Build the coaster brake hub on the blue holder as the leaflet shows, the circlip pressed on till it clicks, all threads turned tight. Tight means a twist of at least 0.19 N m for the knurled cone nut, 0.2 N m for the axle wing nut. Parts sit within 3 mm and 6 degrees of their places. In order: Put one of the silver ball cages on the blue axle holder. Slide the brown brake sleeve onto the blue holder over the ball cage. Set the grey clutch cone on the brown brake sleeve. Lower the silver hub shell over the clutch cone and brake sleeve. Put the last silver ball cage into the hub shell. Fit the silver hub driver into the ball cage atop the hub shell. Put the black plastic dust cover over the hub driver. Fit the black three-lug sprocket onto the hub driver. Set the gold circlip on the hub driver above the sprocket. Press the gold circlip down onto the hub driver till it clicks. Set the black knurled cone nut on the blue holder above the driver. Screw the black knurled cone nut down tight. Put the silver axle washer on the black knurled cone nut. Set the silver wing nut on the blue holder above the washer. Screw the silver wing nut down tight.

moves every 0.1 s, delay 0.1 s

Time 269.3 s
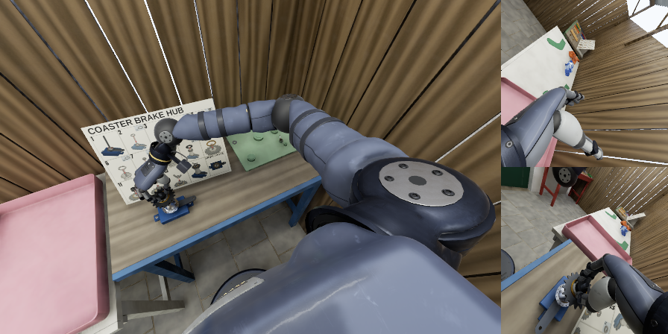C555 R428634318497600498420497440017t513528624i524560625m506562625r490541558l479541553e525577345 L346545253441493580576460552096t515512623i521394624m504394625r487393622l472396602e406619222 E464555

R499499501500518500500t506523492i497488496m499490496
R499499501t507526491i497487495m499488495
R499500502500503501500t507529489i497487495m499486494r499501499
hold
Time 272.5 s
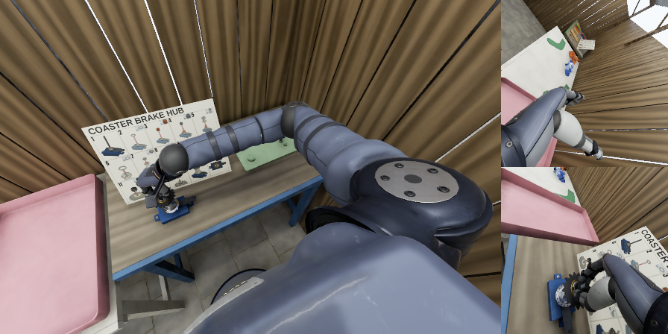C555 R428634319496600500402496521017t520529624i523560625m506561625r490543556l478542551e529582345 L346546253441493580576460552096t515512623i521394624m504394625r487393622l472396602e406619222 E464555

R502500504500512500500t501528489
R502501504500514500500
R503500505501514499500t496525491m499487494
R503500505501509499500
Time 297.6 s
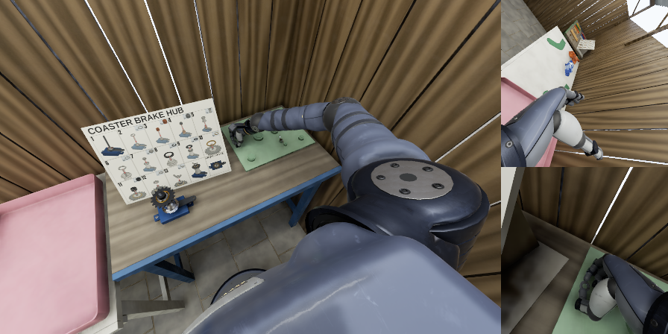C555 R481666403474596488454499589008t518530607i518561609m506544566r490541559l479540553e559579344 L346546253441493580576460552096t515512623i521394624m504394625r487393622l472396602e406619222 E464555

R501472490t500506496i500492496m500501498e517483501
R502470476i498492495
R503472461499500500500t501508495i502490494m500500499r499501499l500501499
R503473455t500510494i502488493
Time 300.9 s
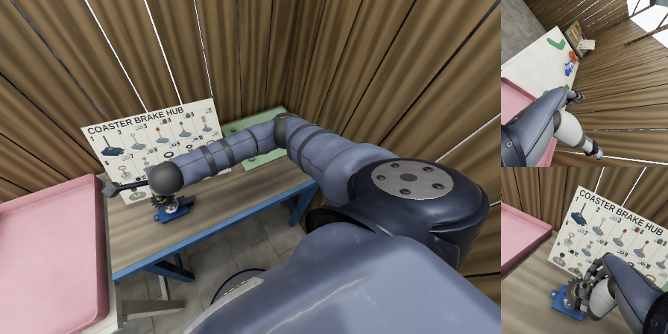C555 R427630319473596488455499590008t518530607i518562609m506545562r490543556l478542551e523588341 L346545253441493580576460552096t515512623i521394624m504394625r487393622l472396602e406619222 E464555

R500507500
R500508500
R500508500
R500507500
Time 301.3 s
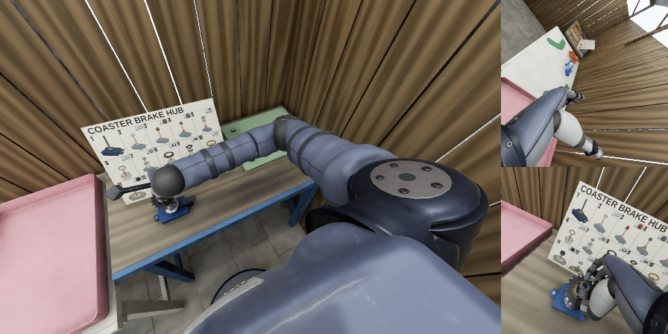C555 R427634319473596488455499590008t518530607i518562609m506545562r490543556l478542551e523589340 L346545253441493580576460552096t515512623i521394624m504394625r487393622l472396602e406619222 E464555

R500506500
hold
hold
hold
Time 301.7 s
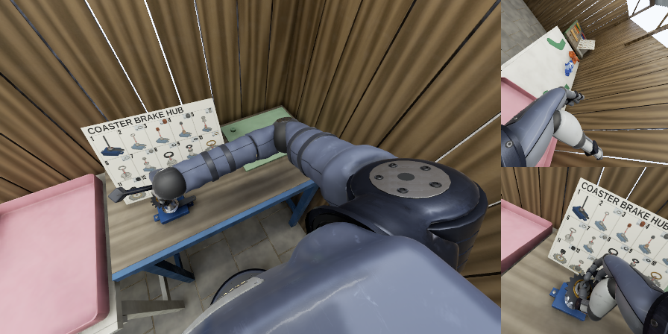C555 R427636319473596488455499589008t518530607i518562609m506545562r490543556l478542551e524591339 L346545253441493580576460552096t515512623i521394624m504394625r487393622l472396602e406619222 E464555

R500500500500502500500t500503498i501495498
R500500500500503500500t501500500i500499500
Rt500498500i500502500
R500499500t500497500i500503500
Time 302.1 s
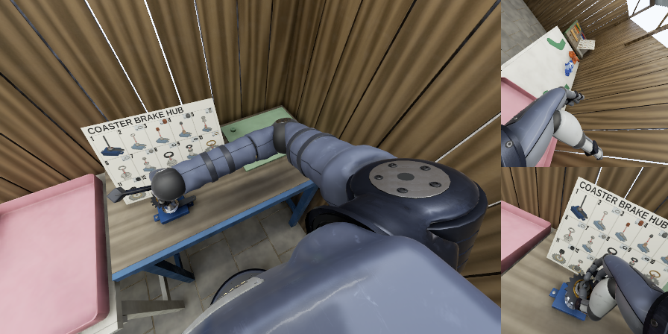C555 R427635319473596489458499591008t518530607i518562609m506545562r490543556l478542551e523591339 L346545253441493580576460552096t515512623i521394624m504394625r487393622l472396602e406619222 E464555

R500492500t499495500i499505500
R501484501t499495500i499507499m500499505r500498504l501498502
R505482504m500499506r500499503l500499503e503489506
R508484508m500500506r500498507l501498506e507488507
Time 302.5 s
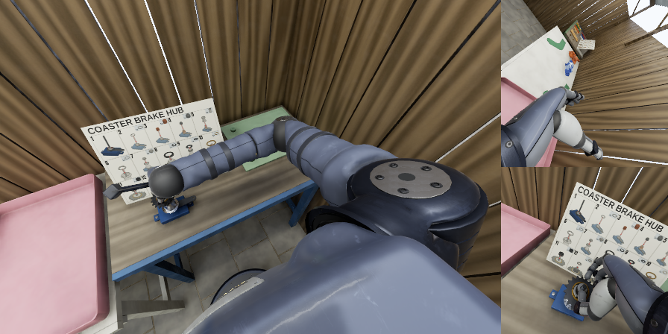C555 R428631319473596489458499591016t517525607i517568608m506544565r490542558l478541552e523590339 L346545253441493580576460552096t515512623i521394624m504394625r487393622l472396602e406619222 E464555

R508490509m500500506l500499504
R506495506m500500506r500500504
R504498504r500500502l500500502
Rr500500502
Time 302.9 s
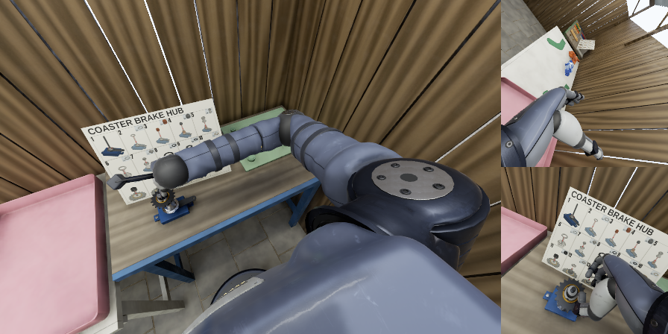C555 R430628322473596489458499591018t517524607i517570608m506544573r490541564l478539557e526587342 L346546253441493580576460552096t515512623i521394624m504394625r487393622l472396602e406619221 E464555

hold
Rl500500501
Rt500501500r500500501
Rt500499504i500503506m500500505
Rt500489513i501514515m499505523l501500501
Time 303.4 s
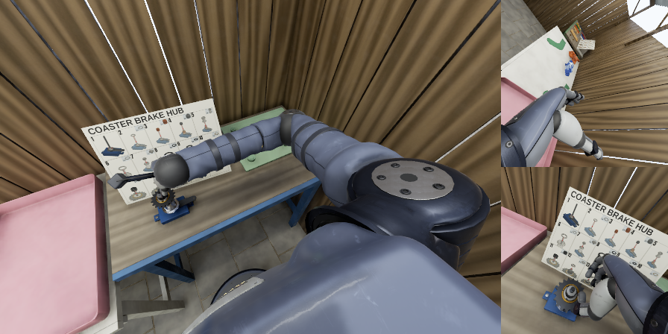C555 R431628322473596489458499591018t517524607i517570608m506544574r490540566l478539559e527587342 L346546253441493580576460552096t515512623i521394624m504394625r487393622l472396602e406619222 E464555

Rt500476517i502527516m499528544
Rt499470511i506527509m500551543
Rt500475503i506519501m501554526
Rt498487499i505508499m502534506
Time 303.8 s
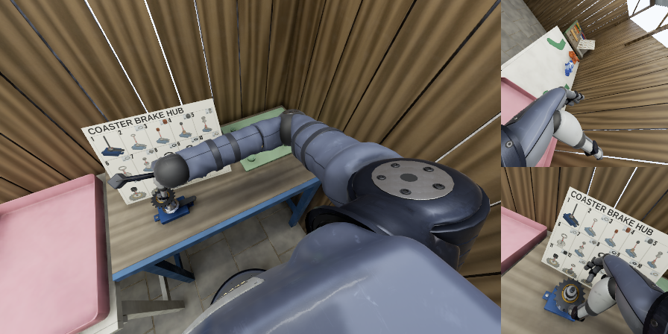C555 R431628322473596489458499591078t517497624i520600625m505580623r490540566l479539560e527587342 L346546253441493580576460552096t515512623i521394624m504394625r487393622l472396602e406619222 E464555

Rt498494499i502504499m501517500
hold
Ri500501500
hold
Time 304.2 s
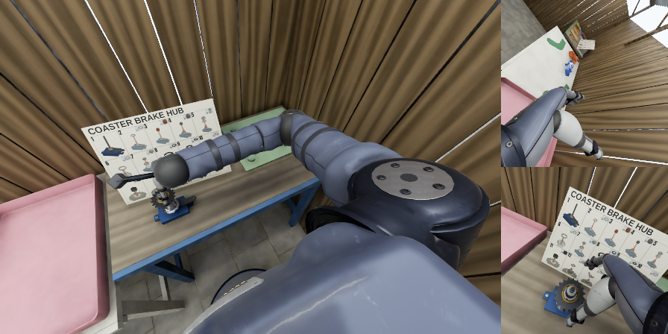C555 R431628322473596489458499591096t515488623i524606624m506606625r490540566l479539560e527587342 L346546253441493580576460552096t515512623i521394624m504394625r487393622l472396602e406619222 E464555

R502500501500501500500t500505501i500490501m500494500
R509502506500503500500t500512501i500488501m500488500
R519504513500506499500t500513501i500487500m500488500
R530506521499510498500t500513500i500488500m500488500
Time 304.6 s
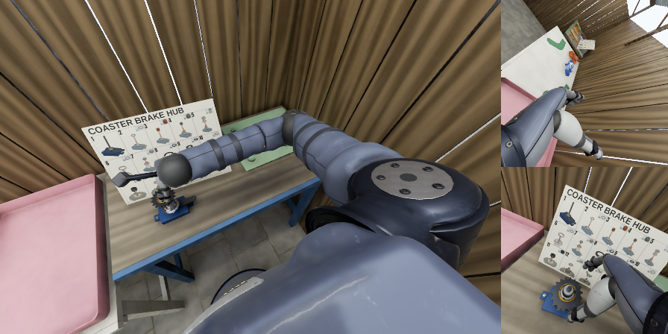C555 R434628324473596490461499592085t515496624i524595625m506598625r490540566l479539560e529587342 L346546253441493580576460552096t515512623i521394624m504394625r487393622l472396602e407619222 E464555

R537507526498513498500t500513500i500487500m500488500e530497505
R539507527499516497500t500513500i500487500m500488500e529496504
R537507526499517497500t500513500i500488500m500488500e526498501
R535507525498517497500t500511500i500489500m500488500e524499500
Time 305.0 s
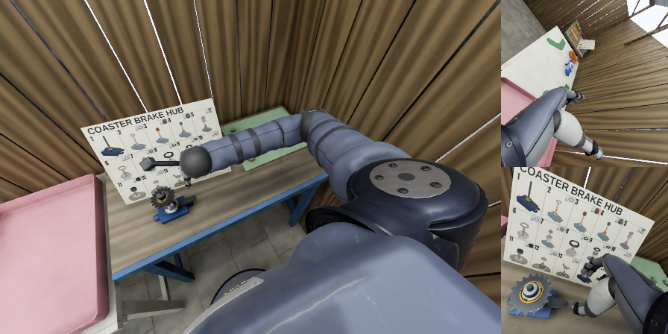C555 R449631335474596493481502598054t515512624i524579625m506583625r490540566l479539560e540586343 L346546253441493581576460552096t515512623i521394624m504394625r487393622l472396602e406619221 E464555

R534507524498517496500t500510500i500495500m500489500e522498500
R534506524499518496500t500502500i500496500m500495500e520498499
R534506524499518497500t500502500m500497500e518498498
R534507524498518497500t500501500e518498498
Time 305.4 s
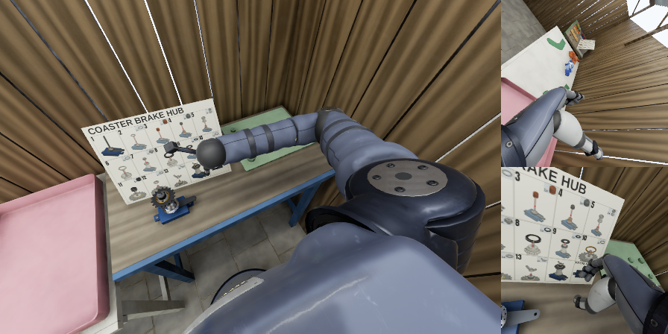C555 R465634346478597497508505600035t515521624i524571625m506572625r490540566l479539560e551585343 L346546253441493580576460552096t515512623i521394624m504394625r487393622l472396602e406619222 E464555

R534507524498517496500t501511498i500495499m500494498r500500498l500500498e518497498
R534507524499517496500t500503500i500498500m500498500r500500499l500499500e517496498
R533506524499518497500t500499500i500501500m500501500r500500501e516496498
R533506524499518497500m500503501r500500501l500500501e515496498
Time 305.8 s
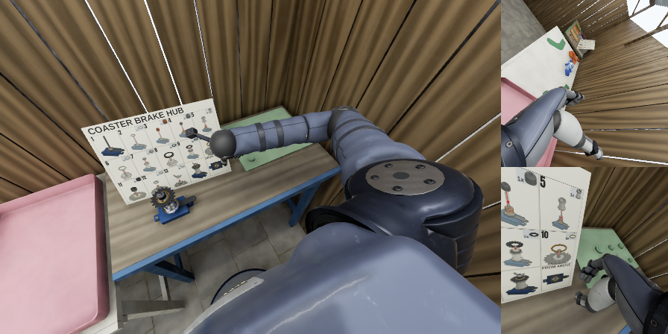C555 R480637357482598500535506594026t515527624i524568625m506568625r490540565l479539559e559584342 L346546253441493580576460552096t515512623i521394624m504394625r487393622l472396602e406619222 E464555

R534507524498517496500
R534506524498517496500
R534506524499518497500
R533507524499518497500
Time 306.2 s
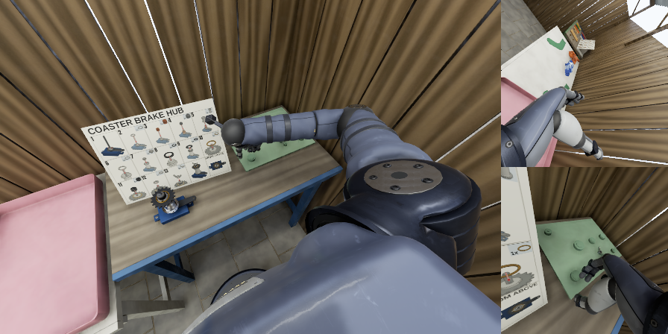C555 R496640367487599502559506581032t515523624i524570625m506570625r490540566l479539559e566582341 L346546253441493580576460552096t515512623i521394624m504394625r487393622l472396602e406619222 E464555

R534507524498518497500
R533506524498518497500e508495499
R534506524499517496500e506494500
R534506525499517496500
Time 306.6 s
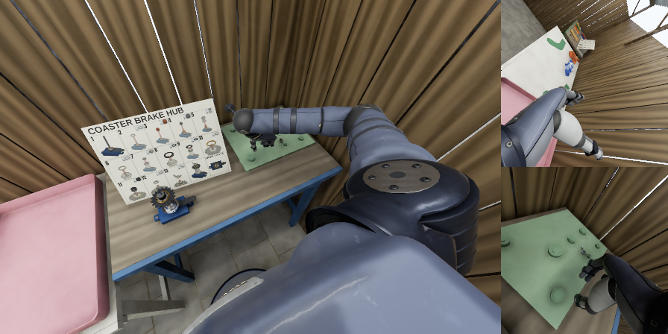C555 R511643378492600502579505561032t515523624i524570625m506570625r490540566l479539559e570581340 L346546253441493580576460552096t515512623i521394624m504394625r487393622l472396602e406619222 E464555

R535507525499517497500
R537507526499517497500
R537507526499515497500
R532506523499512498500
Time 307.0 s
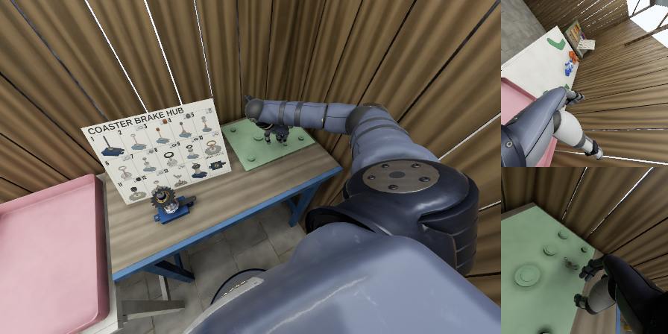C555 R527646389498600501592502539032t515523624i524570625m506570625r490540566l479539559e573580339 L346546253441493580576460552096t515512623i521394624m504394625r487393622l472396602e406619222 E464555

R526505519499509498500
R518503513500506499500
R510501508501503499500
R505500503500501499500
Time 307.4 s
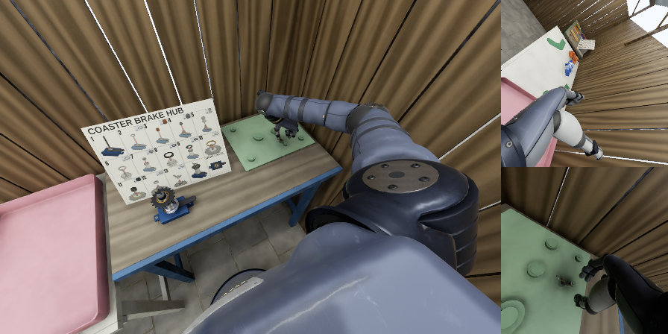C555 R538648396499600500596501527032t515523624i524570625m506570625r490540566l479539559e573580339 L346546253441493580576460552096t515512623i521394624m504394625r487393622l472396602e406619221 E464555

hold
R500500500
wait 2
R499507504
R497514508500499500500e490503503
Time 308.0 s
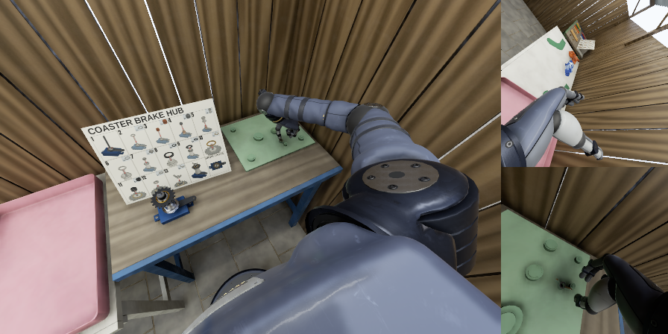C555 R538648397500600500596500527032t515523624i524570625m506570625r490540566l479539559e573580339 L346546253441493580576460552096t515512623i521394624m504394625r487393622l472396602e406619221 E464555

R496519511
R496519512501499500500t500504500i500497500m500496500
R497518509501498500500t500505500i500496500m500495500
R498515506i500496500m500495500
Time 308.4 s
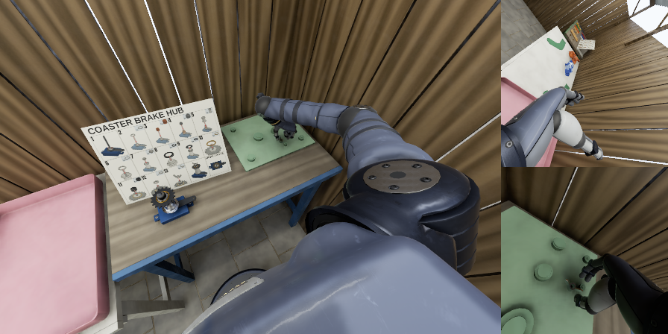C555 R537656401500600500596500528031t515524624i524570625m506570625r490540566l479539559e567583340 L346546253441493580576460552096t515512623i521394624m504394625r487393622l472396602e406619221 E464555

R499511503t500504500i500496500m500495500
R500508502t500503500i500496500m500495500
R500505501t500503500i500496500m500495500
Rt500503500i500496500m500495500
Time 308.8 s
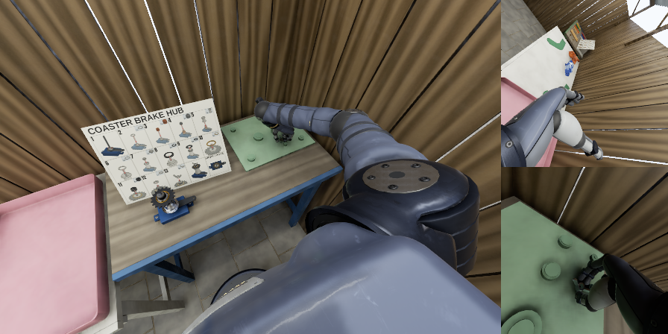C555 R536661404500600500596500529019t515529624i524564625m506563625r490540566l479539559e564585340 L346546253441493580576460552096t515512623i521394624m504394625r487393622l472396602e406619222 E464555

Rt500503500i500496500m500495500
Rt500504500i500496500m500495500
Rt500499500i500495500m500499500
Ri500495500
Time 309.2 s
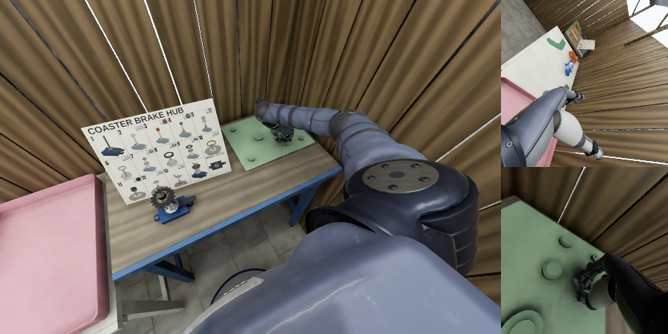C555 R536662404500600500596500529012t515532624i524559625m506558626r490540566l479539559e564585340 L346546253441493580576460552096t515512623i521394624m504394625r487393622l472396602e406619222 E464555

Ri500495500m500501499
Rt500510498i499498499m500495498r500500499
Rt501517496i499496498m499492497r500500497l501500497
Rt501512497i499498498m500495498
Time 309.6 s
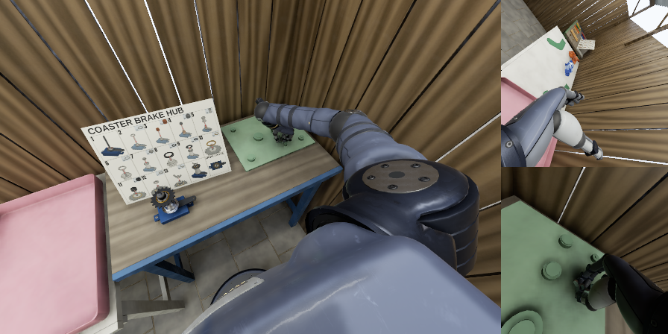C555 R536662404500600500596500529011t515531624i524555626m506557625r490540566l479539559e564585340 L346546253441493580576460552096t515512623i521394624m504394625r487393622l472396602e406619222 E464555

R500498500t502513496i499495498m499493497r500500497
R500489500t502514495i498493497m500492496r500500497l501500498
R498478498500499500500t501514495l500500498
R489475487500494500500t501515495m500491496r500500497l500500498
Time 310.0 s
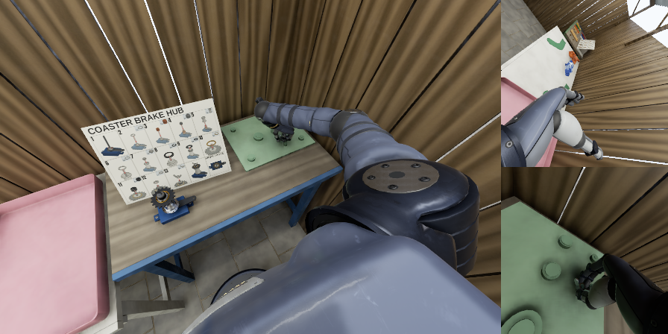C555 R537660403500600500596500529008t516534624i524557625m506557625r490540562l479539556e565585340 L346546253441493580576460552096t515512623i521394624m504394625r487393622l472396602e406619221 E464555

R480478476500488500500m499491496r500500497l500500498
R476485471500484500500t501516495i499492497m499490496l500501498
R475490472499482500500t501518494i499491497m499489495r500501497l500501498e510493499
R476493475499482500500t501520493i498490496l500501498
